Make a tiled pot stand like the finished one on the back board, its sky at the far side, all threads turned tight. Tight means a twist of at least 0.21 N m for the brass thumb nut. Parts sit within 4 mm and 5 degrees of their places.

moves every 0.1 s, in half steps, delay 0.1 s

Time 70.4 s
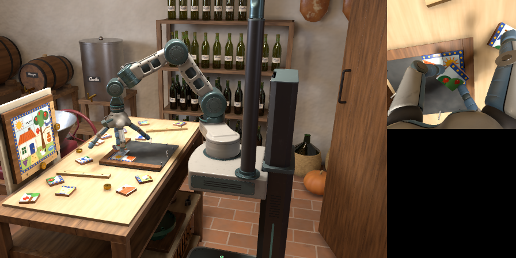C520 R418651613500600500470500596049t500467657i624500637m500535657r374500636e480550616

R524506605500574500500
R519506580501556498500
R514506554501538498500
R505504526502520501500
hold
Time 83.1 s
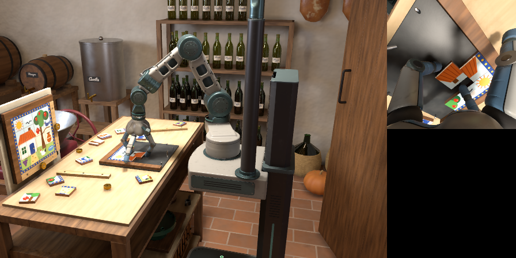C520 R436659612490599502404490525069t500455658i626500636m500543657r374500636e493546617

R485494503503502515500m500503500
R472498506t500499500r501500501
R468500508t500501500
R469500507t500501500
R472500506502500501500
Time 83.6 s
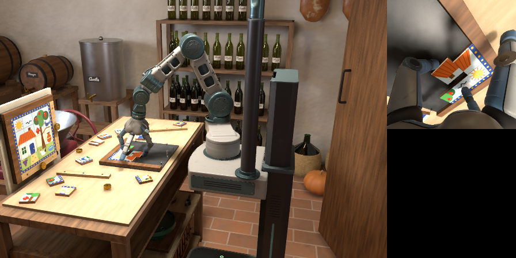C520 R430658613481598505405480525079t500450658i624500638m500548657r376500638e496545616

R481500505
R488500503
R494500501
hold
Rt500502499
hold
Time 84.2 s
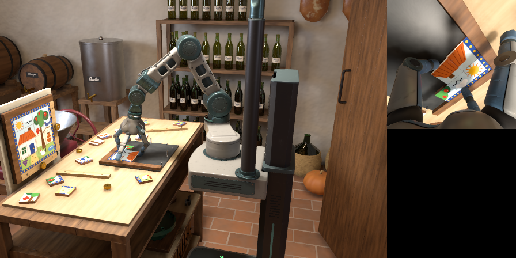C520 R426658614481598505405480525079t500450657i624500638m500548657r376500638e492546616

Rt500503499
R500500500
R508498499500500497500t500504500
R515494497498500493500
R512476497
R501458496t500499500
R483464479498508499500
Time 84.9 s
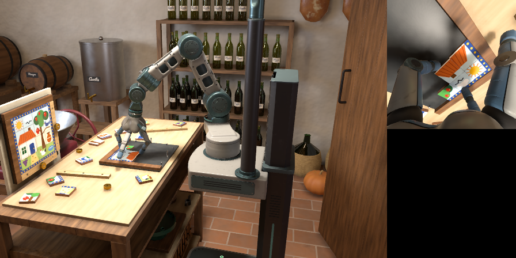C520 R428654613484599504405483525076t500454657i624500638m500548657r376500638e494545617

R465482457498516499500t500498500
R443496433498526496500
R430498417498532496500
R422500409495536496500
R418500403495538496500e420538450
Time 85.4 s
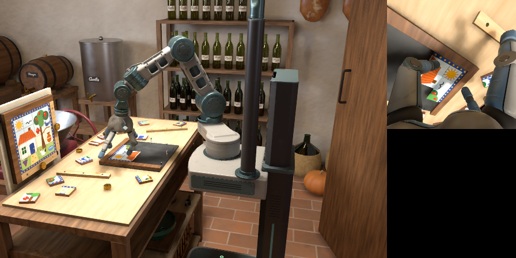C520 R418650601487599505410486542077t500452657i624500638m500548657r376500638e485546611

R418500400497538498500
R419500402496538499500
R418502400493538499500
R418502403493538499500
R418500403494538501500
